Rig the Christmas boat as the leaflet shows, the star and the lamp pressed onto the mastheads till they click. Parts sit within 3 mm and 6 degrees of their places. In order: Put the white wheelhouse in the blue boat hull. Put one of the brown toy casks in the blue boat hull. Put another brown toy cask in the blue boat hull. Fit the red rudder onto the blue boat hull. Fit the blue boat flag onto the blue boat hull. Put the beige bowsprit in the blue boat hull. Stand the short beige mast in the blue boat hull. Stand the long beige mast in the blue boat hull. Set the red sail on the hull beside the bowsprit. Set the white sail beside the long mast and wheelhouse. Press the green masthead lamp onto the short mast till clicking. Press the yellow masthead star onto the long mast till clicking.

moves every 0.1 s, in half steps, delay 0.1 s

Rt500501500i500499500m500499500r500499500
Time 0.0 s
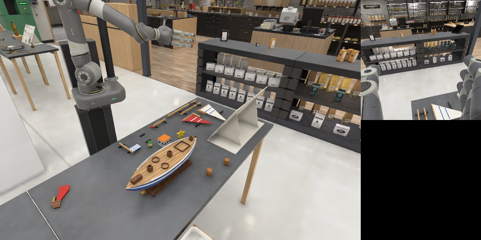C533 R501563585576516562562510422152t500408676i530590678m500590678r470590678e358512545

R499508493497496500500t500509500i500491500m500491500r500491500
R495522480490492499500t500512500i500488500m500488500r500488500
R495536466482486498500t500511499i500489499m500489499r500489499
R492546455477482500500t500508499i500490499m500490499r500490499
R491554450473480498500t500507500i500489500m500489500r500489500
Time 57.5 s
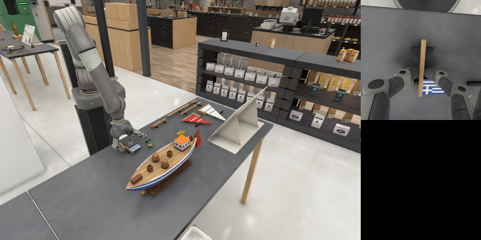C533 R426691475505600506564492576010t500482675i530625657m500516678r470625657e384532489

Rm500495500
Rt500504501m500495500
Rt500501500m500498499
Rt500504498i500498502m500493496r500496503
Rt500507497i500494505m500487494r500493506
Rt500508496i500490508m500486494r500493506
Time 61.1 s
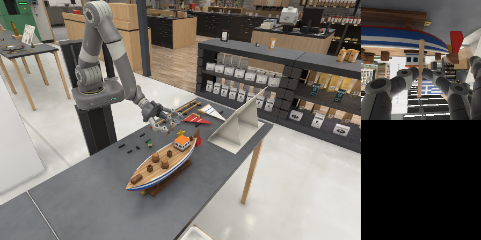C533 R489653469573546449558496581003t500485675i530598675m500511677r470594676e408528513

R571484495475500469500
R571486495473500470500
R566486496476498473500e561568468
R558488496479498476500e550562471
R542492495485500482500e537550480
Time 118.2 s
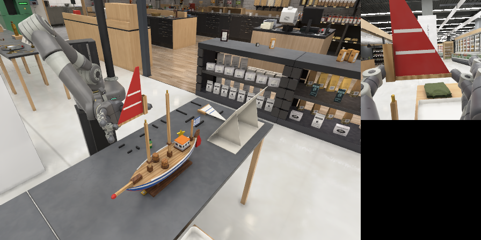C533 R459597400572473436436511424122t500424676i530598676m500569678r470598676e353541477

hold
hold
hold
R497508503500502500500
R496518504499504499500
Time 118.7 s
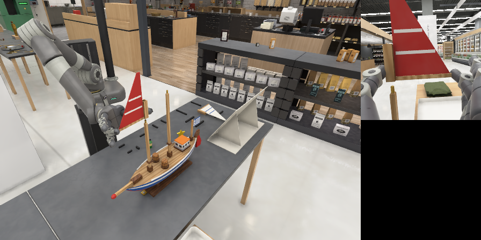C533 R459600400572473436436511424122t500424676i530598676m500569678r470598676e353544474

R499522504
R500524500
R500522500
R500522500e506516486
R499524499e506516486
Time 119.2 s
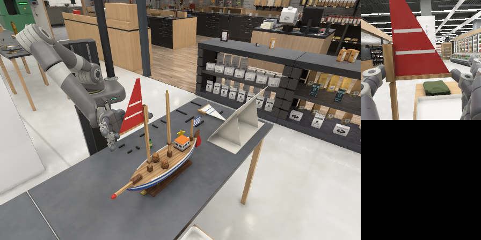C533 R459606401570472435435511425122t500424676i530598676m500569678r470598676e353549470

R500530500e503524483
R500542500e503538475
R500556500e502548467
R500562500e503554466
R500562500e504554468
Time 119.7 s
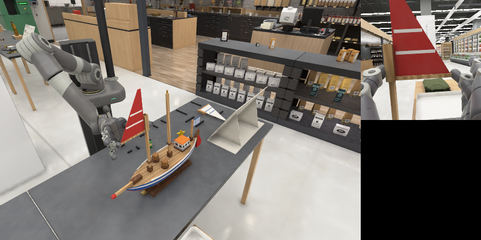C533 R459617401570472435435511425122t500424676i530598676m500569678r470598676e353557464

R500564500
R500564500
R499564499t500520503i500501499m500471500
R500564500
R500564500e510554479
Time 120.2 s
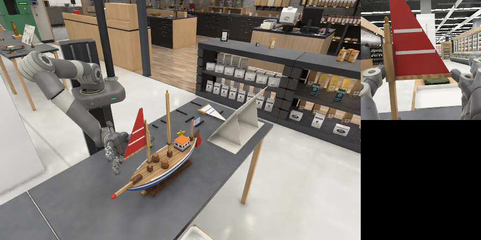C533 R459634401570472435435511425122t500424676i530598676m500569678r470598676e354573455

R500562500i500498500e511548483
R501560501501500501500
R500554500503500503500i500497501
R500532500507500507500
R500512500507498510500
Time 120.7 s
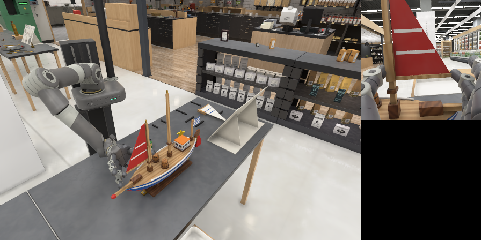C533 R459651401571473435435511425122t500424677i530596675m500569678r470598676e357587451

R499500501504498507500
R499500501503500503500
hold
hold
Rt500515502i500499500m500478501
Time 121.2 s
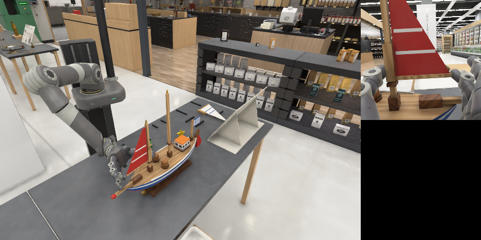C533 R459653401572479434435510425122t500424677i530595676m500569678r470598676e357584451

Rt500505501i500499500m500493501
Rt500499500i500501500m500501500
Rt500498500i500501500m500502500
Rt500497500m500503500
Rt500497500
Rm500502500
Ri500509495m500506500r500509495
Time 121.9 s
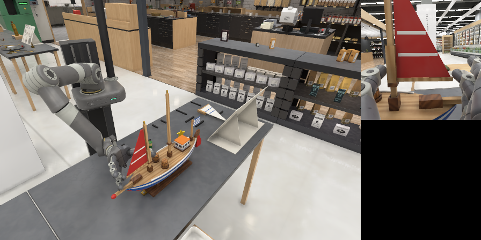C533 R459653401572479434435510425130t500420676i530596676m500573678r470598676e357583451

Ri500517491r500515491
Ri500520488r500519487
Rt500499500i500518488r500517487
Ri500513490m500501500r500512490
Ri500509493r500508493
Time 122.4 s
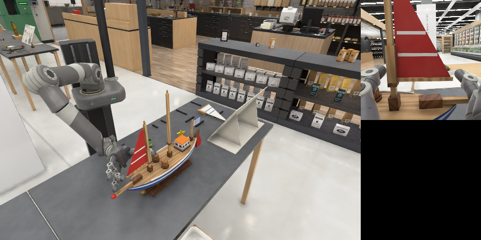C533 R459653401572479434435510425136t500419676i530617663m500579678r470618662e357583451

Ri500505495r500505496
hold
R497500503
R482496515i500505496
R467490532t500495500i500505496m500505500
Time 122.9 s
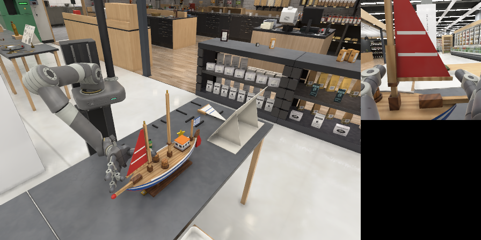C533 R458653402572479434435510425137t500419676i530620662m500579678r470625657e357583452

R467490552501500501500t500492501m500511500e477480508
R480494565503500506500t500493501
R509500578507498510500t500493500
R535506587511498514500t500496499m500501500
R546510592511496517500e540474506
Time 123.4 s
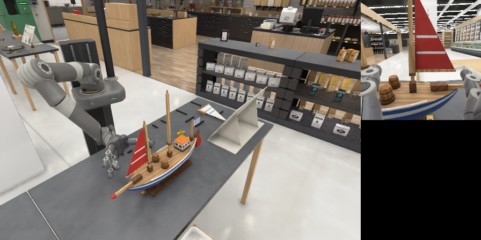C533 R454652419574486434434510425152t500409677i530625657m500591678r470625657e353578454

R549512592511496517500e547476505
R547510591513498518500e547482505
R546510589513498518500e549486505
R552514587513496516500
R560518581513496516500
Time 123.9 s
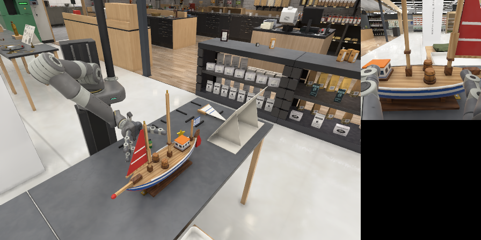C533 R467656444576506435435507424152t500408676i530625657m500590678r470625657e365572455

R562518577513498518500
R563518578513498518500e573500509
R559514582511498517500e576500512
R555510587511496517500e572500516
R546506589513496516500e566498519
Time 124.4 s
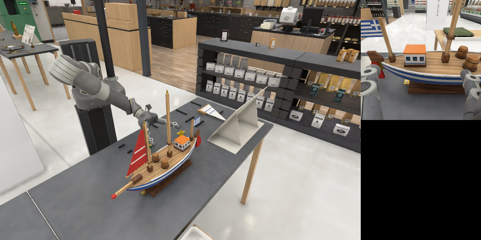C533 R484661467574526438435505424152t500408676i530625657m500590678r470625657e384574456

R539504594513498516500e569496522
R532502598511498517500
R528502599513498518500
R529504595513498518500
R536506594513496518500
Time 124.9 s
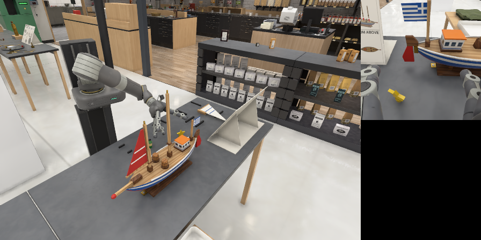C533 R494662494570544444436503423152t500408676i530625657m500590678r470625657e403573463

R543508592514496517500e563504536
R546508589514498517500e563510539
R547510588513498518500e565508543
R547510591511496517500e562510546
R547510591513496516500e559516546
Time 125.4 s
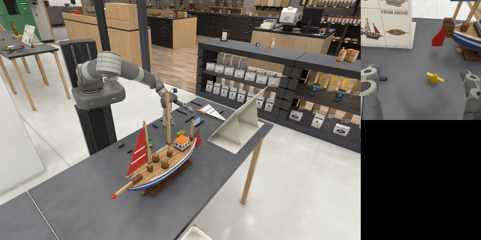C533 R506665520562562452438502422152t500408676i530625657m500590678r470625657e422574475

R547510588514498517500e556518546
R547510588514496517500e553520548
R547510591514496517500e552526550
R546510589514496517500e551530551
R547510588513496516500e549532555
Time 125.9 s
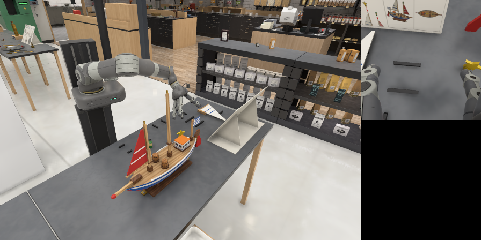C533 R519669545551577461439501421152t500408676i530625657m500590678r470625657e439579489

R547510588513496516500e548534560
R547510591514496517500e546536564
R547510588514498517500e542536565
R547510588513498516500e541538572
R547510588513496516500e536540574
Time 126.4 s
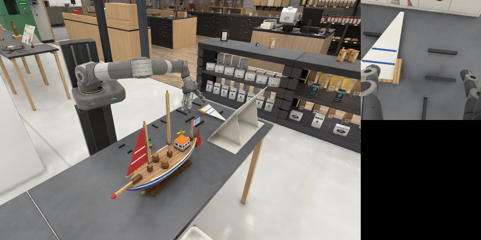C533 R532672571538588472441500420152t500408676i530625657m500590678r470625657e452588507

R547512588513496516500e531542577
R545512582513498513500e528540582
R540510575511498511500e521532581
R532506558508498509500e514526568
R521504538506498506500
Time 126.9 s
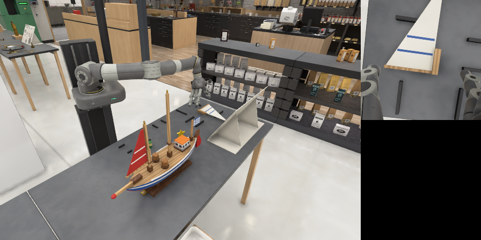C533 R544676594524595482442499418152t500408676i530625657m500590678r470625657e461598531

R511500517504498501500
hold
hold
R500500500
R500502500
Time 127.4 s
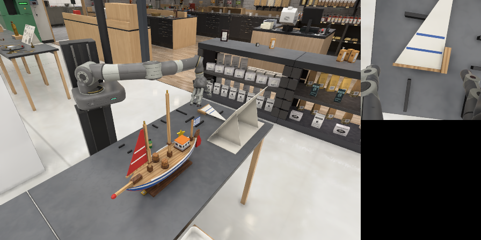C533 R546676598522596485443500418152t500408676i530625657m500590678r470625657e462601538

R501518499
R504534496
R506542497
R503542497
R500538497499500499500
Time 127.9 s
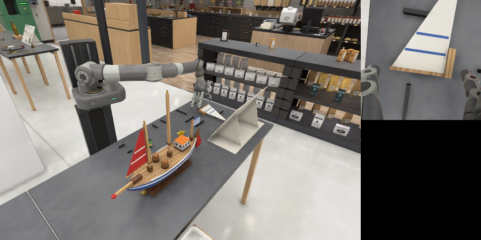C533 R547684597522596484443500418152t500408676i530625657m500590678r470625657e462604538

R501530499
R500524500
R499520499e500516494
R499512499
hold
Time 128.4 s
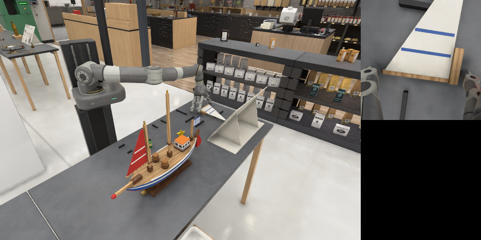C533 R547691597523596484443500418152t500408676i530625657m500590678r470625657e462609539

hold
Rt500504500m500496500
Rt500512500m500488500
hold
Rt500504500m500499500
Rt500505503i500498502m500489504r500496504
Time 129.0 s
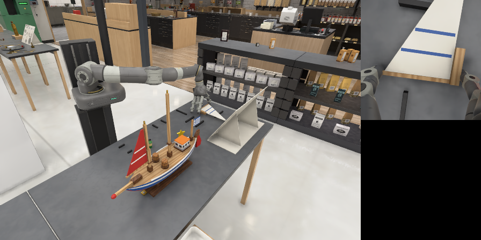C533 R547691597523596484443500418144t500416676i530625657m500583677r470625657e462609539

Rt500512505i500494505m500475507r500493506
Rt500517505i500492507m500468506r500493506
Ri500492507m500471505r500492506
Rt500519504i500492506m500470504r500492506
Ri500492506r500492506
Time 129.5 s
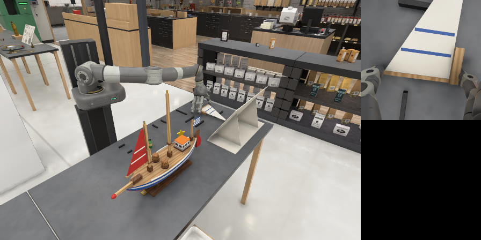C533 R547691597523596484443500418142t500415677i530617664m500581680r470616664e462609539

Ri500493505r500492505
R500498500i500492505r500492505
R500488500i500495503r500492505
R499476499i500496502r500492505
R496458493500500497500i500496502r500493504
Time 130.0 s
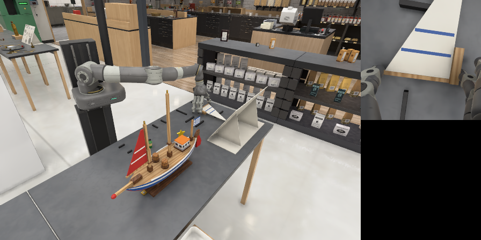C533 R547690597523596484443500418142t500416677i530606671m500581680r470605672e462609539

R493442484499500496500i500495503r500496502
R488434462492500491500i500495503r500498501e492456458
R479432442487500487500i500496502r500498501e485450436
R474434431486500486500
R472436423485500484500
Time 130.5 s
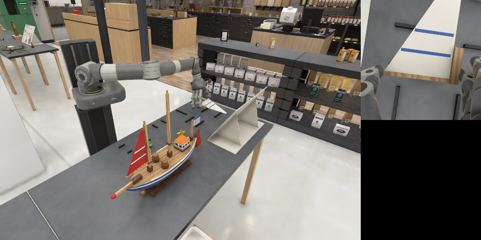C533 R543673587532592478443500418142t500416677i530600675m500581680r470599675e460598528

R474438425485500484500i500498501
R474438425485502484500e468442445
R474438425483502483500e465446447
R474438425483502483500e462446450
R474438425485502484500e458446452
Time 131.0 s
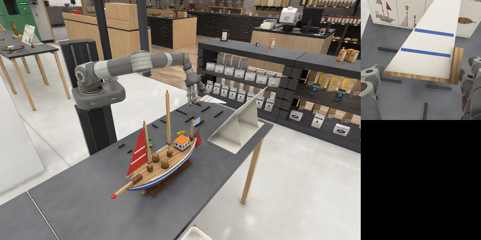C533 R536655566547581466443498418142t500416677i530597676m500581680r470598675e451581510

R472440423485500484500e454446456
R472438423483500483500e451446459
R474438425483502483500e449450460
R474438425483502483500e447452463
R474440425485502484500e444456463
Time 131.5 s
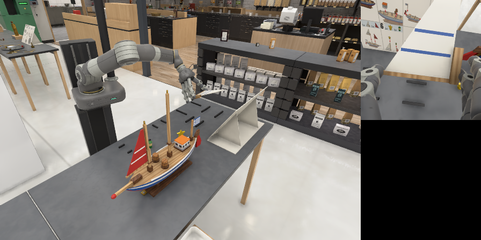C533 R529638544559567455443496418142t500416677i530597676m500581680r470598675e438566497

R474440425486502483500e442460464
R475440423485502482500e439462464
R474440425483500483500e437466467
R474440425483500483500e435470468
R475440423485502482500e435474468
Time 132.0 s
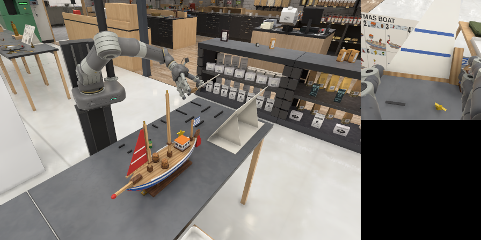C533 R522621523569549447442494419142t500416677i530597676m500581680r470598675e421556486

R475440423485502482500e434480467
R475440426485502482500e432484468
R474440425485502482500e430488468
R475440423485500482500e428492470
R475440423485500482500e428498470
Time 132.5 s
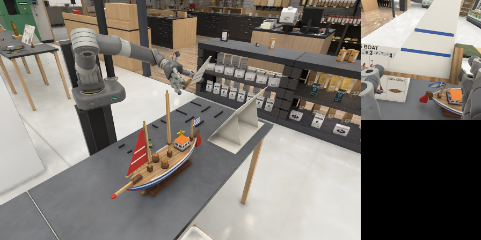C533 R515603502576528441440493420142t500416677i530597676m500581680r470598675e401551476

R475440423485502482500e429504471
R475442423485502482500e428506473
R474442425485500482500e428510475
R475440423485500482500e428512478
R475440423485500482500e431514481
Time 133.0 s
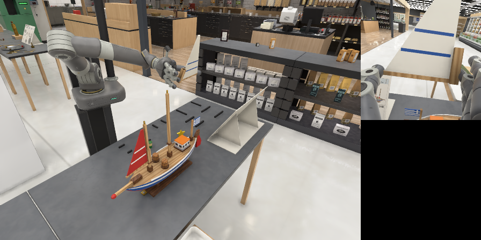C533 R508586480578506438439492421142t500416677i530597676m500581680r470598675e380552468

R475440423485500482500e432516483
R475442423485500482500e435518485
R474444422483500480500
R472454418483500480500
R472476418483500480500
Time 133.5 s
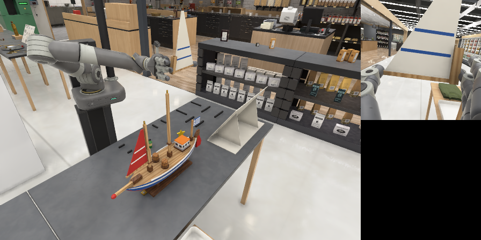C533 R501569458577483439437491423142t500416677i530597676m500581680r470598675e361556464

R482522442489500486500
R493562473496500493500
R500564494
R500546500499500499500
R500524500
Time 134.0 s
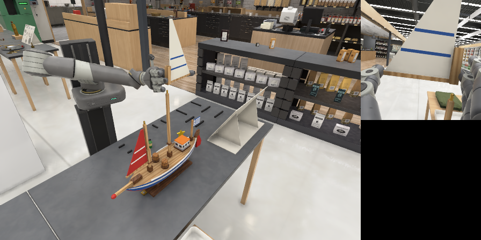C533 R498578448575473440436491423142t500416677i530597676m500581680r470598675e356568457

hold
hold
Rt500519504i500499500m500472504r500499500
R499502499
R499508493503502497500
R497514489503504494500i500498500r500498501
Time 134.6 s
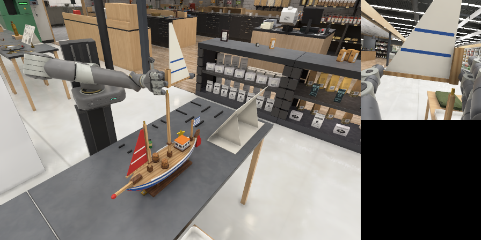C533 R498580448575472441436491423142t500416677i530596676m500581680r470597676e357570456

R499518490501504496500
R500520497
R500522503
R500522503
R500522500
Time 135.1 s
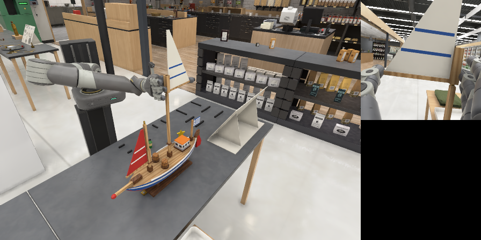C533 R498585446573471438434494425142t500416677i530594676m500581679r470595677e359576454

R500528500
R500542500
R501556501
R501568501
R501576501
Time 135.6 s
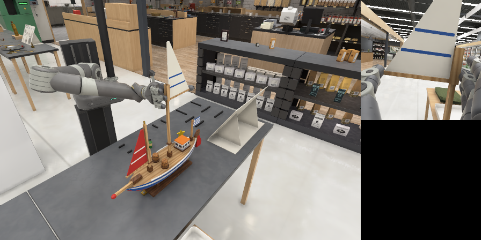C533 R498596447573471438434494425142t500416677i530594676m500581679r470595677e362584451

R500578500
R501576501
R501576501e516548493
R500576500e518544496
R501578501
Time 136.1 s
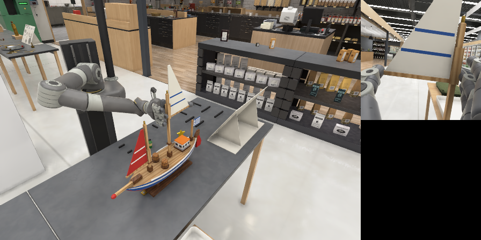C533 R498617447573471438434494425142t500416677i530594676m500581679r470595677e366599448

R501576501
R501576501
R501574501
R501564501
R500550500
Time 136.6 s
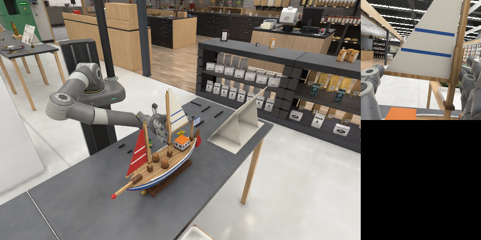C533 R498638447573471438434494425142t500416677i530594676m500581679r470595677e370614448

R499536501
R499524501
R500514500
hold
hold
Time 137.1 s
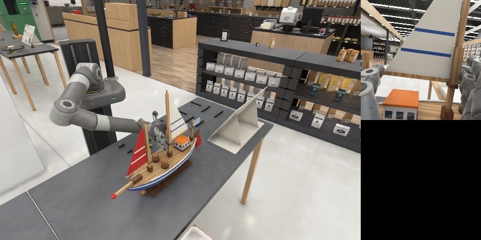C533 R498647447573471438434494425142t500416677i530594676m500581679r470595677e372620449

hold
Rt500509502m500486503
Rt500501500m500500501
Rt500498500m500501500
Rt500498500m500502500
hold
Rt500499500i500502499r500502499
Rt500499501
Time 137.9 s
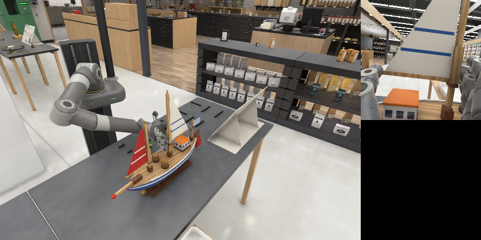C533 R498648447573471438434494425148t500413676i530594676m500584679r470595677e372620449

hold
hold
Rt500501500
hold
hold
R487498510e496492499
